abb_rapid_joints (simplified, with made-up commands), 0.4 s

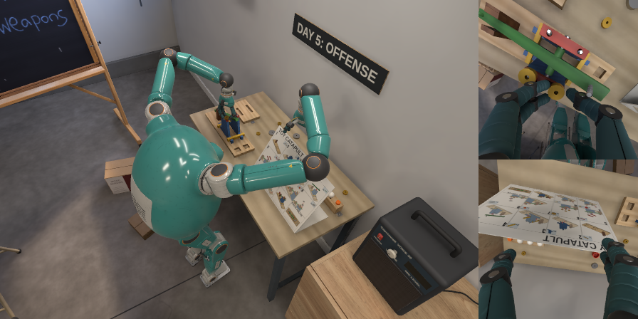R joints 110 73 -66 98 111 -105 -36, 453 -239 339, 0 0 -100, 0 100 0, 126, tips 0 -75 146, 12 74 147, -12 74 147. L joints 114 76 -98 118 -76 76 -14, 416 229 178, -1 3 -100, 26 -96 -3, 24, tips 0 20 145, 12 -21 147, -12 -20 146. Torso joints 464. Base. Camera -309 -760 1204, 42 51 -75, 77 -64 -1
T_ROB_R: MoveAbsJ [109.7,73.1,-66.3,98.2,110.7,-105.4,-36.4], v10, fine, tool0;
T_ROB_R: g_MoveTo 126.1;
T_ROB_R: Set_thumb [0.0,-74.9,145.6];
T_ROB_R: Set_index [11.5,73.7,146.7];
T_ROB_R: Set_middle [-11.5,73.7,146.7];
T_ROB_L: MoveAbsJ [114.0,75.9,-97.7,117.5,-76.3,76.0,-13.7], v10, fine, tool0;
T_ROB_L: g_MoveTo 23.6;
T_ROB_L: Set_thumb [0.0,20.5,145.2];
T_ROB_L: Set_index [11.5,-20.6,146.8];
T_ROB_L: Set_middle [-11.5,-19.8,146.4];
Set_torso [463.6];
Set_base [0.0,0.0,0.0];

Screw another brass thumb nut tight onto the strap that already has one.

T_ROB_R: MoveAbsJ [110.2,73.4,-66.0,98.4,110.8,-105.6,-36.2], v10, fine, tool0;
T_ROB_R: Set_middle [-11.5,73.6,146.8];
T_ROB_L: MoveAbsJ [113.7,76.7,-96.5,118.8,-77.4,76.2,-41.9], v20, fine, tool0;
T_ROB_L: g_MoveTo 2.4;
T_ROB_L: Set_thumb [0.0,12.5,142.1];
T_ROB_L: Set_index [11.5,-12.6,143.9];
T_ROB_L: Set_middle [-11.5,-14.4,144.4];
Set_torso [461.8];
Set_base [-0.1,0.0,0.0];
